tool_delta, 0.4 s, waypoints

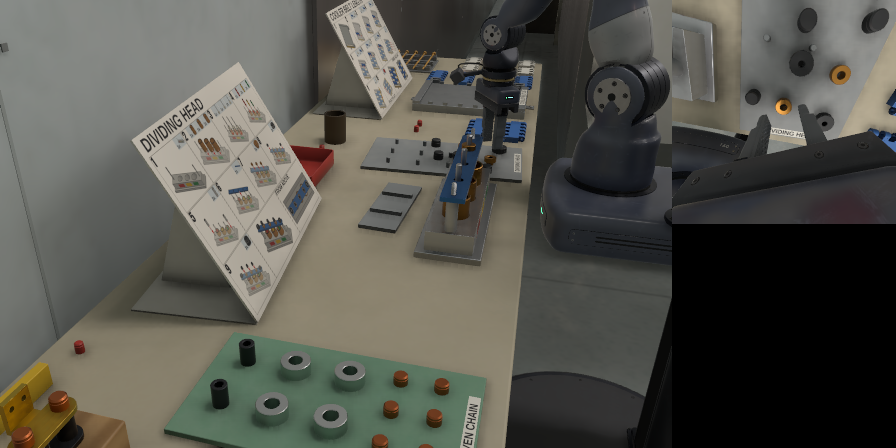R 330 486 1340, 0 100 -1, -23 1 97, 40. Base. Camera 551, 0 46 89, 100 1 0

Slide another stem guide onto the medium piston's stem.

R501499536500500500500
